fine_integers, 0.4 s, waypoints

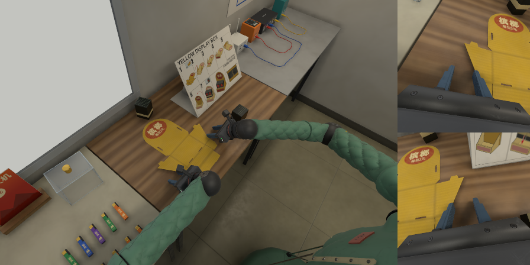R 791 -44 16, 68 23 -69, 34 -94 3, 44. L 699 230 16, 69 23 -69, 30 -95 -2, 43. Base. Camera 354 434 899, 43 -39 -81, -60 -80 6
79115,-4449,1619,-27486,-4954,-11764,4355,69893,23040,1609,-27381,-4031,-11655,4322,0,0,0

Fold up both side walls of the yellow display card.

78992,-3861,2543,-27491,-4936,-11742,4439,70128,22731,2606,-27411,-3943,-11626,4396,2,8,2
